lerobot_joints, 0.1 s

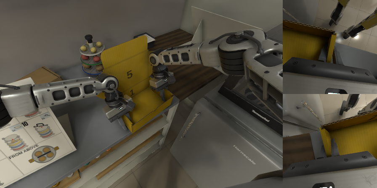R joints 82 17 -119 53 106 -82 6, 480 -199 20, -33 -18 -93, -47 88 0, 9. L joints 67 18 -96 83 -86 73 -90, 364 4 20, -33 -21 -92, -48 88 -2, 18. Torso joints 469. Base. Head -10 50. Camera 110 -14 518, 64 -11 -76, -17 -98 0
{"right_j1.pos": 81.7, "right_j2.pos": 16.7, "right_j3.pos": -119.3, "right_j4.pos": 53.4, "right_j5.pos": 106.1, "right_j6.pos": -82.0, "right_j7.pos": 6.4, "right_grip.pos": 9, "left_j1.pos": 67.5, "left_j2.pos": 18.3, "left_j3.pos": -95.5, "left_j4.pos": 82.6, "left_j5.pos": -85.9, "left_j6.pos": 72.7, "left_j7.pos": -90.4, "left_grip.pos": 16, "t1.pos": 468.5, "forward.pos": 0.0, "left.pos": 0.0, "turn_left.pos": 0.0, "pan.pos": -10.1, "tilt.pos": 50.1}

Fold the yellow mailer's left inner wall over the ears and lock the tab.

{"right_j1.pos": 80.3, "right_j2.pos": 13.9, "right_j3.pos": -119.7, "right_j4.pos": 47.5, "right_j5.pos": 107.5, "right_j6.pos": -87.2, "right_j7.pos": 3.5, "right_grip.pos": 19, "left_j1.pos": 65.9, "left_j2.pos": 17.6, "left_j3.pos": -94.8, "left_j4.pos": 78.7, "left_j5.pos": -82.4, "left_j6.pos": 74.3, "left_j7.pos": -94.1, "left_grip.pos": 19, "t1.pos": 466.6, "forward.pos": 0.0, "left.pos": 0.0, "turn_left.pos": 0.0, "pan.pos": -10.1, "tilt.pos": 50.0}
